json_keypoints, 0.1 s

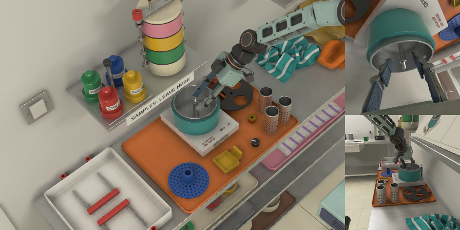R 643 93 139, 32 55 -77, -86 51 0, 53. Base. Camera -203 831 1474, 50 -37 -78, -66 -75 -7
{"arm": {"points": [604.2, 27.7, 232.0, 673.8, 74.7, 139.0, 611.4, 111.7, 139.3]}, "base": [0.0, 0.0, 0.000]}

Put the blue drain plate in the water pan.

{"arm": {"points": [591.9, 16.5, 254.5, 660.7, 64.0, 161.1, 597.9, 100.1, 161.3]}, "base": [-0.1, 0.1, 0.000]}
